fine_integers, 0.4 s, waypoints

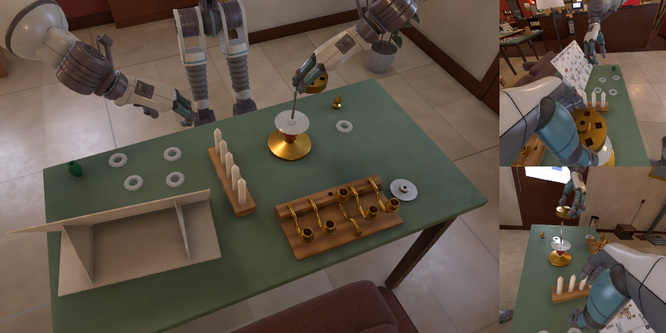R 535 -264 262, -28 17 -94, 49 87 1, 64, tips 22 16 153, 33 100 155, 9 100 154. L 547 133 295, -37 -17 -91, -44 90 1, 83, tips 21 -5 153, 34 -108 155, 9 -108 154. Base. Camera 1267 -291 941, -58 20 -79, 32 95 0
53525,-26386,26160,-7171,-27209,-1367,6358,2171,1585,15350,3341,9971,15493,894,9994,15437,54732,13252,29499,6135,-26521,1213,8282,2079,-501,15346,3369,-10808,15470,884,-10840,15426,0,0,0

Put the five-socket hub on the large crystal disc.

53486,-26364,26144,-7177,-27214,-1372,6345,2178,1591,15351,3337,9956,15491,891,9995,15433,53225,9931,28554,6114,-26505,1335,6827,2348,-3889,15055,3273,-9189,15384,842,-9016,15125,-3,3,2
